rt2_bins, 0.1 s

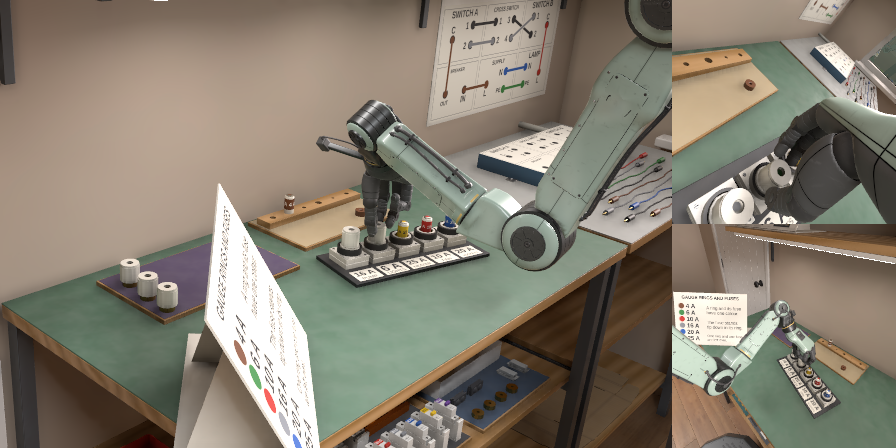R 559 -134 83, 0 0 -100, 6 -100 0, 39, tips 18 27 148, 31 85 149, 8 85 149, -13 48 78. Base. Camera -130 1282 723, 45 -81 -38, -86 -51 8

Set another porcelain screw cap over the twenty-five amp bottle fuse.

0 128 128 132 128 128 128 170 128 128 128 128 128 128 128 128 128 128 128 128 128 128 128
